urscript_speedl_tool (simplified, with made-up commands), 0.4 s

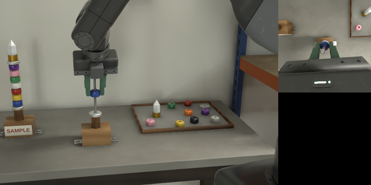R -119 313 983, -8 91 40, 98 0 20, 27. Camera 465, 0 31 95, 100 0 0

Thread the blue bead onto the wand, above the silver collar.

speedl(in_tool([-0.043, 0.000, 0.093, -0.01, 0.00, 0.00]), a=5)
rq_move(166)
